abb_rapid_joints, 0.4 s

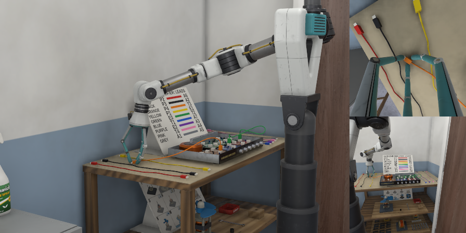R joints 72 8 -98 58 78 -64 -167, 698 16 854, 10 10 -99, -76 -64 -14, 23, tips 0 -18 200, 16 9 200, -16 9 200. Torso joints 496. Base. Camera -606 1649 1345, 55 -82 -15, -83 -56 0
MoveAbsJ [71.6,7.6,-97.8,57.6,78.0,-63.8,-166.6], vmax, fine, tool0;
g_MoveTo 23.4;
Set_thumb [0.0,-18.2,200.0];
Set_index [15.7,9.2,199.5];
Set_middle [-15.6,8.8,199.8];
Set_torso [496.0];
Set_base [0.0,0.0,0.0];

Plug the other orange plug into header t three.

MoveAbsJ [71.5,7.5,-97.9,57.5,78.0,-63.8,-166.7], vmax, fine, tool0;
g_MoveTo 22.8;
Set_thumb [0.0,-18.3,199.0];
Set_index [15.5,9.2,199.5];
Set_middle [-15.8,8.5,199.9];
